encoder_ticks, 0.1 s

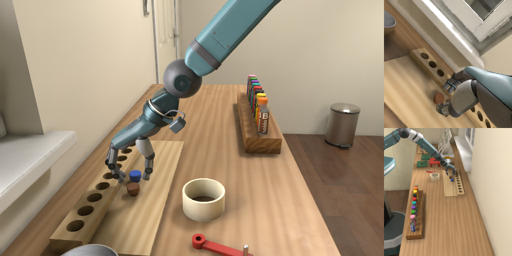R joints -30 53 84 6 0, 639 350 59, 0 0 -100, 87 50 0, 37, tips 15 20 125, 24 72 125, 7 73 125. Torso joints 687. Base. Camera 257 750 394, 46 -80 -39, -87 -50 -1
1708,2656,3001,2115,2047,37,15,20,125,24,72,125,7,73,125,687,0,0,2048

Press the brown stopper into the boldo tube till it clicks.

1707,2667,2995,2111,2047,31,15,26,124,24,70,125,7,71,125,687,0,0,2048
